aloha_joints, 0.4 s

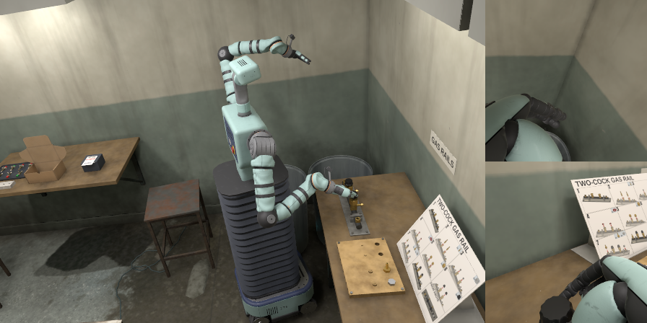R joints -16 30 -9 130 6 -74 133, 390 -331 117, 71 29 -64, 37 -93 0, 18, tips 13 17 104, 13 59 106, 5 37 53. L joints 8 145 25 111 -82 65 -59, 425 237 598, 65 -54 -53, -41 -84 36, 81, tips 13 10 103, 18 -89 104, 3 -89 105. Torso joints 377. Base. Camera -292 -1665 1287, 12 84 -53, 96 -24 -16
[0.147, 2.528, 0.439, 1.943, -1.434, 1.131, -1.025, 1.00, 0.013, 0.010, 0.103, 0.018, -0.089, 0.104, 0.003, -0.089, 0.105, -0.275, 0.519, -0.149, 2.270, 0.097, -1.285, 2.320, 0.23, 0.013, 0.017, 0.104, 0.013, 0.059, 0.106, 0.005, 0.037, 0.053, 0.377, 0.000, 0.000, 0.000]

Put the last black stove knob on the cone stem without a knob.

[0.147, 2.529, 0.440, 1.941, -1.433, 1.133, -1.028, 1.00, 0.013, 0.010, 0.103, 0.018, -0.089, 0.104, 0.003, -0.089, 0.105, -0.275, 0.530, -0.165, 2.255, 0.079, -1.272, 2.341, 0.04, 0.014, 0.031, 0.101, 0.014, 0.045, 0.102, 0.005, 0.037, 0.053, 0.376, 0.000, 0.000, 0.000]
